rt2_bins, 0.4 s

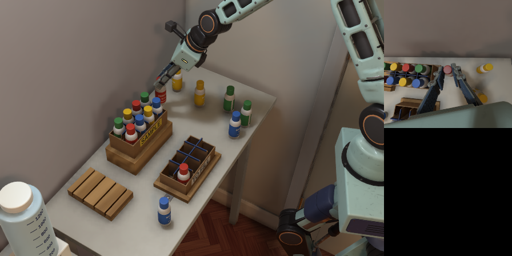R 603 -266 159, 53 -6 -85, -10 -99 1, 23. Camera 373 817 1153, 8 -67 -74, -99 -15 3

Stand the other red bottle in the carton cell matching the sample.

0 73 168 140 129 129 158 224
